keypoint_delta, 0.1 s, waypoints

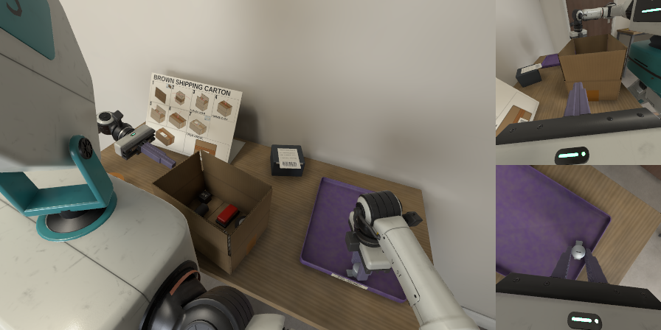R 311 603 271, 21 98 0, -3 0 -100, 33. L -235 507 559, 85 31 -42, -44 0 -90, 0. Base. Camera 642, 2 67 74, 100 -3 0

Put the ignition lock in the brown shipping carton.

R500499500499501490499501510 L500500500499500496503500505 B500500500
